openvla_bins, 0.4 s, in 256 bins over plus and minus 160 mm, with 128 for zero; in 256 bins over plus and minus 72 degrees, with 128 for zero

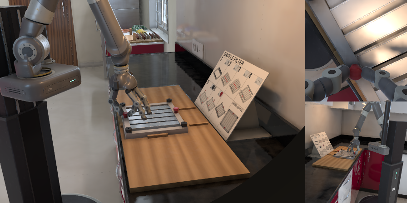R -115 43 1335, 7 94 34, 94 6 -35, 16, tips 0 -22 174, 30 96 176, 0 17 177, -30 95 176. Base. Camera 586, -3 -93 -36

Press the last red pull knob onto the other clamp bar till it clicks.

128 123 126 128 128 128 2 128 120 132 128 128 128 128 140 136 128 128 128 128 128 128
